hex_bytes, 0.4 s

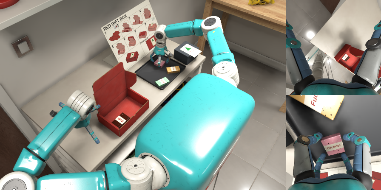R 88 993 1114, -1 100 -1, -99 -1 14, 71, tips 0 -44 123, 40 0 123, 0 40 123, -40 0 123. L -269 778 506, -29 93 23, -71 -37 60, 126, tips 0 105 99, 104 0 100, 0 -104 101, -104 0 100. Base. Camera 1901, -1 76 64, 100 2 0

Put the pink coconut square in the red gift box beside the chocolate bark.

7FC7F585A8008008005EB800800800800800800800800800800800800800800800800800800000800800800800800800800800800800800800800800800
